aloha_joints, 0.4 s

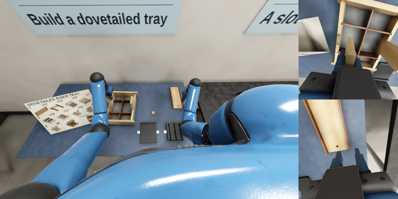R joints 35 15 92 0 -107 -18, 445 -472 103, 0 0 -100, -30 -96 0, 36. L joints -8 32 82 0 -113 -12, 608 144 191, 1 0 -100, -33 -94 0, 19. Torso joints 763. Base. Camera 97 -21 855, 51 -17 -84, -31 -95 0
[-0.133, 0.562, 1.425, 0.003, -1.974, -0.202, 0.20, 0.615, 0.269, 1.603, 0.003, -1.874, -0.313, 0.38, 0.763, 0.000, 0.000, 0.000]

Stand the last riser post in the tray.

[-0.066, 0.568, 1.354, 0.004, -1.908, -0.269, 0.00, 0.615, 0.269, 1.604, 0.003, -1.874, -0.313, 0.38, 0.763, 0.000, 0.000, 0.000]
